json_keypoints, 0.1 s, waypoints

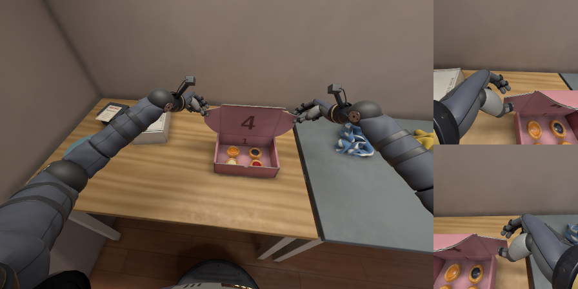R 658 -280 207, 20 61 -77, 95 -31 0, 27, tips 15 25 124, 23 66 126, 6 67 125, -10 40 66, -21 39 60. L 678 79 207, 14 -63 -76, -98 -21 0, 27, tips 15 -25 124, 24 -67 125, 6 -67 125, -10 -40 66, -21 -39 60. Base. Head 3 50. Camera 127 4 656, 64 3 -77, 5 -100 0
{"right": {"points": [633.9, -353.7, 298.9, 635.9, -273.1, 207.0, 680.2, -287.5, 207.2], "thumb": [14.9, 25.1, 124.4], "index": [23.3, 65.9, 125.7], "middle": [6.1, 67.3, 125.3], "ring": [-9.8, 39.9, 65.8], "little": [-21.4, 38.8, 59.5]}, "left": {"points": [661.9, 154.7, 298.3, 655.3, 73.8, 206.8, 701.4, 83.6, 206.9], "thumb": [15.3, -24.9, 124.2], "index": [23.8, -66.9, 125.3], "middle": [6.3, -67.1, 125.3], "ring": [-9.6, -40.1, 66.1], "little": [-21.3, -38.8, 59.6]}, "base": [0.0, 0.0, 0.000], "head": [0.053, 0.874]}

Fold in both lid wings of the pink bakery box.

{"right": {"points": [636.0, -337.9, 291.0, 643.3, -259.0, 199.2, 677.1, -269.5, 199.7], "thumb": [14.9, 30.2, 124.4], "index": [23.3, 58.2, 125.7], "middle": [6.1, 60.8, 125.3], "ring": [-9.9, 41.0, 65.2], "little": [-21.2, 38.8, 59.5]}, "left": {"points": [656.8, 141.4, 290.3, 656.5, 61.3, 199.0, 692.9, 69.1, 199.6], "thumb": [15.3, -28.9, 124.2], "index": [23.8, -60.4, 125.3], "middle": [6.3, -60.7, 125.3], "ring": [-9.7, -40.3, 65.3], "little": [-21.2, -38.7, 59.1]}, "base": [0.4, 0.0, 0.000]}
